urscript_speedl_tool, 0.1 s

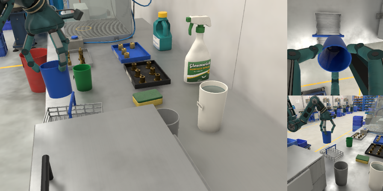R -251 291 701, 12 99 -9, -34 -4 -94, 67, tips 0 -38 152, 32 19 152, -44 25 152. Camera 510, -1 49 87, 100 2 0

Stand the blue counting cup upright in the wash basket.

speedl(in_tool([-0.067, -0.002, 0.035, 0.10, -0.26, 0.09]), a=5)
rq_move(166)
set_thumb([0.000, 0.000, 0.000])
set_index([0.002, 0.001, -0.009])
set_middle([0.010, 0.000, -0.009])
